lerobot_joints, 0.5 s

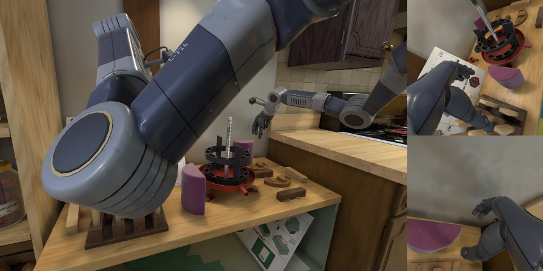R joints 26 53 -55 59 20 -63 45, 681 -226 161, 3 10 -99, 94 -35 0, 70, tips 15 5 124, 24 89 126, 6 90 125, -10 40 67, -22 39 60. L joints 90 48 -64 109 78 -94 -39, 384 331 269, 0 0 -100, -71 71 0, 96, tips 15 12 123, 21 -106 124, 4 -106 125, -13 -107 122, -28 -104 102. Torso joints 658. Base. Camera -131 421 383, 90 -38 -23, -38 -92 4
{"right_j1.pos": 26.2, "right_j2.pos": 52.7, "right_j3.pos": -54.6, "right_j4.pos": 59.0, "right_j5.pos": 20.2, "right_j6.pos": -62.9, "right_j7.pos": 44.7, "right_grip.pos": 73, "right_thumb_x.pos": 15.3, "right_thumb_y.pos": 4.5, "right_thumb_z.pos": 124.5, "right_index_x.pos": 23.8, "right_index_y.pos": 89.3, "right_index_z.pos": 125.6, "right_middle_x.pos": 6.0, "right_middle_y.pos": 89.6, "right_middle_z.pos": 125.3, "right_ring_x.pos": -9.9, "right_ring_y.pos": 40.1, "right_ring_z.pos": 66.5, "right_little_x.pos": -21.5, "right_little_y.pos": 39.4, "right_little_z.pos": 60.0, "left_j1.pos": 89.9, "left_j2.pos": 47.9, "left_j3.pos": -64.2, "left_j4.pos": 108.8, "left_j5.pos": 77.9, "left_j6.pos": -94.0, "left_j7.pos": -38.8, "left_grip.pos": 100, "left_thumb_x.pos": 15.0, "left_thumb_y.pos": 12.0, "left_thumb_z.pos": 123.1, "left_index_x.pos": 21.1, "left_index_y.pos": -105.7, "left_index_z.pos": 124.2, "left_middle_x.pos": 4.0, "left_middle_y.pos": -106.2, "left_middle_z.pos": 125.3, "left_ring_x.pos": -12.6, "left_ring_y.pos": -106.9, "left_ring_z.pos": 121.5, "left_little_x.pos": -28.2, "left_little_y.pos": -104.4, "left_little_z.pos": 102.2, "t1.pos": 657.6, "forward.pos": 0.0, "left.pos": 0.0, "turn_left.pos": 0.0}

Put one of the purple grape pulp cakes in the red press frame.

{"right_j1.pos": 24.1, "right_j2.pos": 52.7, "right_j3.pos": -56.4, "right_j4.pos": 60.5, "right_j5.pos": 19.2, "right_j6.pos": -64.5, "right_j7.pos": 48.8, "right_grip.pos": 73, "right_thumb_x.pos": 15.4, "right_thumb_y.pos": 4.3, "right_thumb_z.pos": 124.5, "right_index_x.pos": 23.8, "right_index_y.pos": 89.1, "right_index_z.pos": 125.6, "right_middle_x.pos": 6.0, "right_middle_y.pos": 89.5, "right_middle_z.pos": 125.3, "right_ring_x.pos": -10.0, "right_ring_y.pos": 40.5, "right_ring_z.pos": 66.1, "right_little_x.pos": -21.4, "right_little_y.pos": 39.4, "right_little_z.pos": 60.1, "left_j1.pos": 89.8, "left_j2.pos": 48.0, "left_j3.pos": -64.1, "left_j4.pos": 108.9, "left_j5.pos": 78.0, "left_j6.pos": -94.0, "left_j7.pos": -38.6, "left_grip.pos": 100, "left_thumb_x.pos": 15.0, "left_thumb_y.pos": 12.0, "left_thumb_z.pos": 123.1, "left_index_x.pos": 21.1, "left_index_y.pos": -105.7, "left_index_z.pos": 124.2, "left_middle_x.pos": 4.0, "left_middle_y.pos": -106.2, "left_middle_z.pos": 125.3, "left_ring_x.pos": -12.6, "left_ring_y.pos": -106.9, "left_ring_z.pos": 121.5, "left_little_x.pos": -28.2, "left_little_y.pos": -104.4, "left_little_z.pos": 102.2, "t1.pos": 656.7, "forward.pos": 0.0, "left.pos": 0.2, "turn_left.pos": 0.0}
